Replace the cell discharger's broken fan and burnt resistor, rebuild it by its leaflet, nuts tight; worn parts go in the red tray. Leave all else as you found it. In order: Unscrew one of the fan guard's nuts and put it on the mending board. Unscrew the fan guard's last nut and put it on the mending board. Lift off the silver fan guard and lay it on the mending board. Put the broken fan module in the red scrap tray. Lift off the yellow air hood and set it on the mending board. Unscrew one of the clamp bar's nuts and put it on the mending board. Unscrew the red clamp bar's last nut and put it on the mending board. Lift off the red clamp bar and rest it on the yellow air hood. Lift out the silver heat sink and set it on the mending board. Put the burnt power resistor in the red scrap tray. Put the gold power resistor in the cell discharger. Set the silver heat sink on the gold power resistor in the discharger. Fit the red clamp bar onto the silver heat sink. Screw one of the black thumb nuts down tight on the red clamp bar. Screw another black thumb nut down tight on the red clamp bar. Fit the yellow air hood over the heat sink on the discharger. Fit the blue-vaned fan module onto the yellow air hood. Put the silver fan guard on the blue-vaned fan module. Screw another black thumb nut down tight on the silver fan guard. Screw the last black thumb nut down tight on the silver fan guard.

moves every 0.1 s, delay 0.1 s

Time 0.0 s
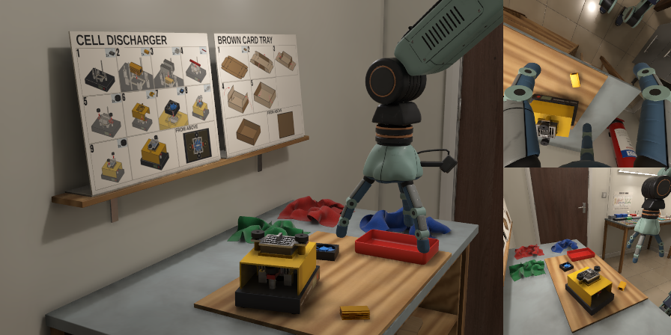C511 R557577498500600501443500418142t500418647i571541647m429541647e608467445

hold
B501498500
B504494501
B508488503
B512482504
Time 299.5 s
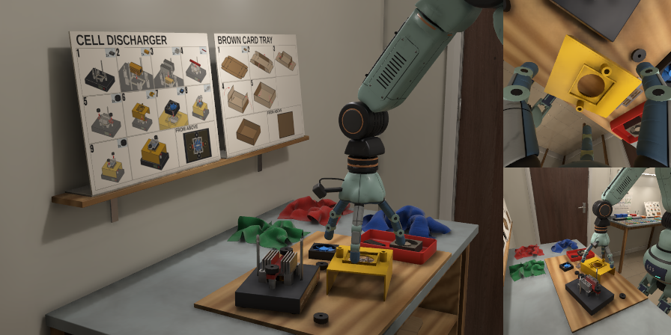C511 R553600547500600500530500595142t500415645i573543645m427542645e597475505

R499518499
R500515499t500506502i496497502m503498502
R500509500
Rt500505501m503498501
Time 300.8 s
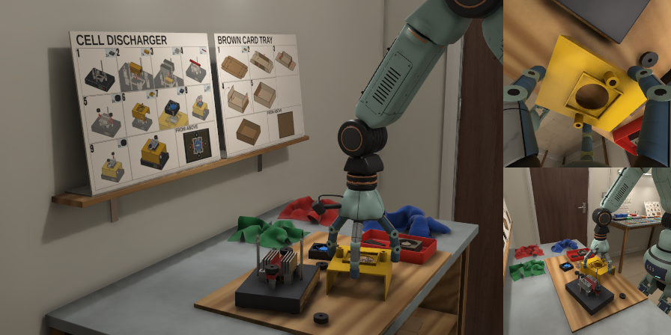C511 R553607546500600500530500595132t500426647i564537646m436537646e594478508

Rt500518503i474485503m527485503
R500500500m526486502
R500494500i475488502
R500487500
R498476500m526488502
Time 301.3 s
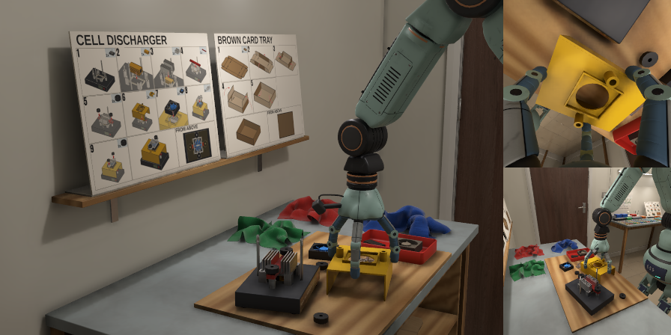C511 R553605546500600499530501595126t500428648i562534647m438534647e595477506

R495466499
R489457497
R483453495
R477452494
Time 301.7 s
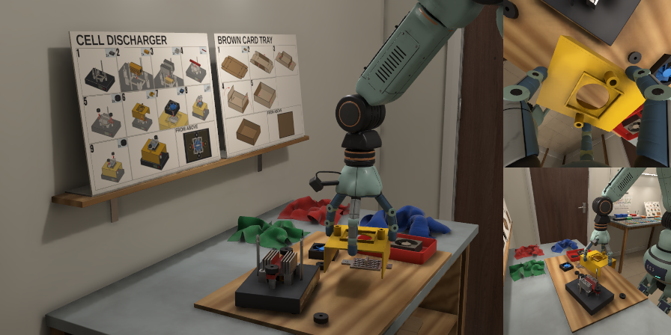C511 R550590546500600500530500595126t500429648i562534647m438535647e600471500

R473456493
R464466490i474490502
R456478488
R450490487
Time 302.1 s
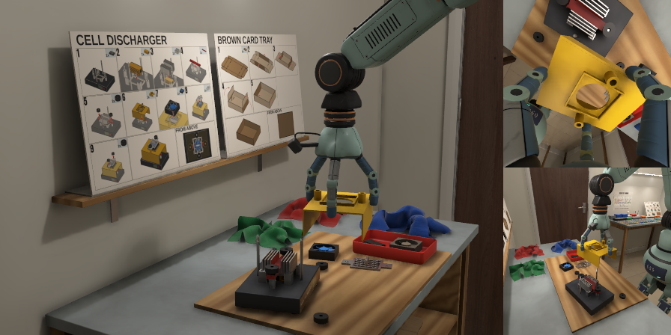C511 R539574542500600500530500595126t500429648i562534647m438535647e600470497

R450498487
R455507488
R463516489
R476527493
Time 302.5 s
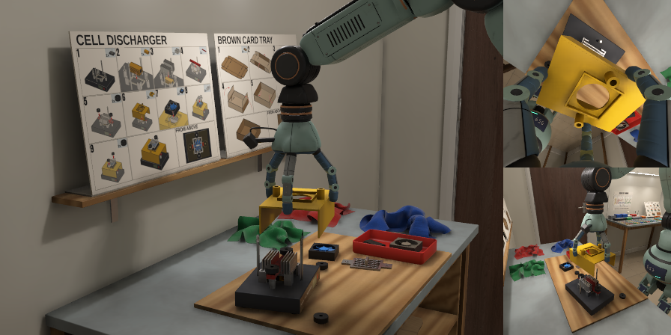C511 R516574536501600500530500595126t500429648i562535647m438535647e585480499

R489533497m527488502
R497529499
R499521500
R500510500
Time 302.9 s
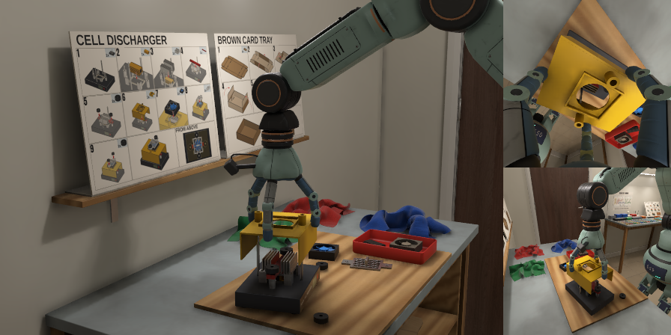C511 R511586535500600499530501595126t500429648i562535647m438535647e580485501

hold
Ri474490502m528489502
hold
R500500500
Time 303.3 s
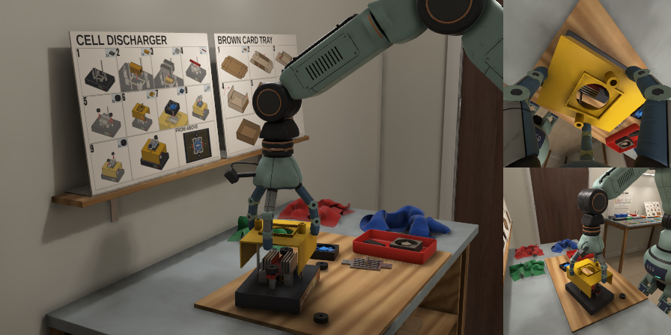C511 R511588535500600499530501595126t500429648i562535647m438535647e580485501

R500501499
R499503498i473491502
R499504498499500500500
R500505499
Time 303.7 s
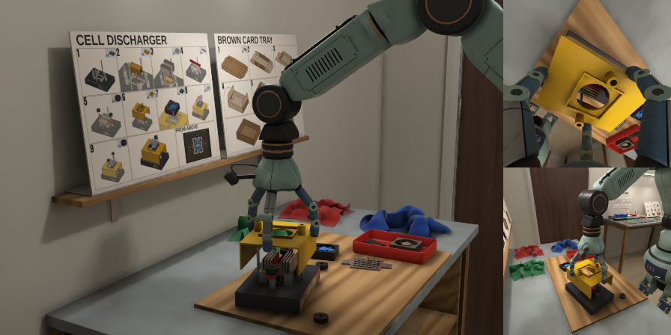C511 R511589534500600499530501595126t500430648i562535647m438535647e579485501

R501505500
R500504500
R500504500
R500505500
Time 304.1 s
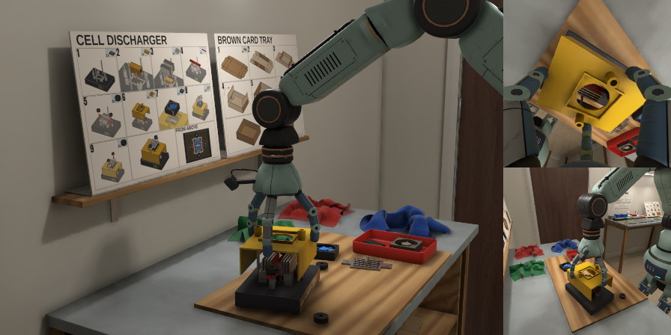C511 R511592534500600498530502595126t500430648i562535647m438535647e579486501

R500505500
R500505500i473491502m528490502
R500505500
R501505500
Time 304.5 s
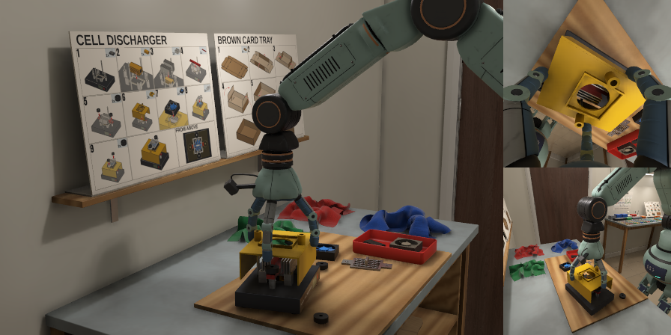C511 R511594534500600498530502595126t500430648i562535647m438535647e578487502

R500504500
R500504500
R500505500
R500505500
